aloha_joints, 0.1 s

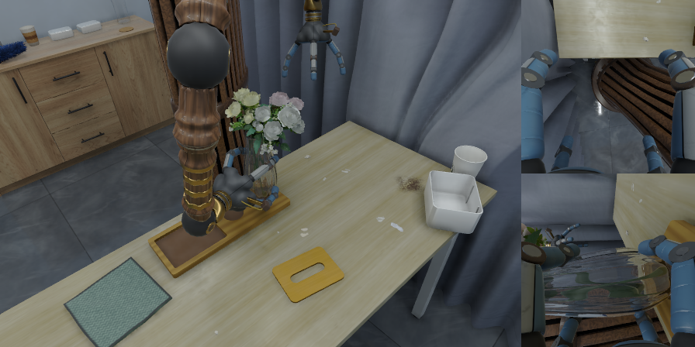R joints -96 -52 -13 59 -147 -80 32, 119 -312 126, 31 94 -16, -70 11 -70, 125, tips 0 -71 178, 76 -2 179, -3 74 179, -67 2 179. L joints -36 -49 15 134 26 -76 119, 224 188 223, 6 -28 -96, 11 -95 29, 195, tips 0 110 179, 110 0 179, 0 -110 179, -110 0 179. Torso joints 659. Base. Camera 351 -1127 806, -21 75 -63, 97 22 -6
[-0.629, -0.864, 0.269, 2.338, 0.447, -1.318, 2.081, 1.00, 0.000, 0.110, 0.179, 0.110, 0.000, 0.179, 0.000, -0.110, 0.179, -0.110, 0.000, 0.179, -1.671, -0.912, -0.223, 1.025, -2.557, -1.399, 0.559, 0.64, 0.000, -0.071, 0.178, 0.076, -0.002, 0.179, -0.003, 0.074, 0.179, -0.067, 0.002, 0.179, 0.659, 0.000, 0.000, 0.000]

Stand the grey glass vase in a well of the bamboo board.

[-0.629, -0.864, 0.269, 2.337, 0.447, -1.317, 2.080, 1.00, 0.000, 0.110, 0.179, 0.110, 0.000, 0.179, 0.000, -0.110, 0.179, -0.110, 0.000, 0.179, -1.666, -0.873, -0.228, 0.956, -2.556, -1.428, 0.578, 0.56, -0.001, -0.047, 0.174, 0.030, 0.019, 0.167, 0.018, 0.031, 0.167, -0.027, -0.019, 0.166, 0.659, 0.000, 0.000, 0.000]
